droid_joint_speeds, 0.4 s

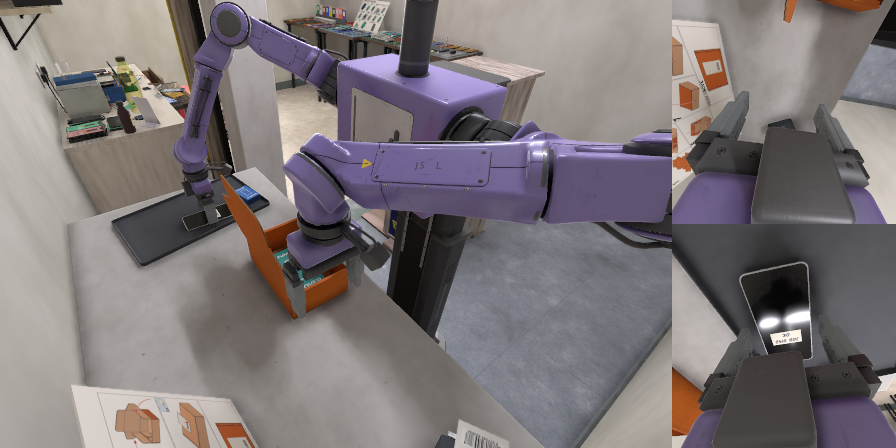R joints 129 32 -4 100 -29 -32 13, 459 -405 833, 0 -1 -100, 3 -100 1, 94. L joints 140 60 48 126 -40 -97 -3, 403 233 1053, 0 2 -100, -100 -4 0, 94. Torso joints 781. Base. Camera 577 529 1465, -42 -66 -63, -84 54 0

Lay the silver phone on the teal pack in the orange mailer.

[-0.08, 0.02, 0.03, -0.05, 0.01, 0.03, -0.02, 0.00, 0.00, -0.01, 0.00, -0.01, 0.00, 0.00, 0.00, 0.00, 0.000, 0.000, 0.000, 0.000]
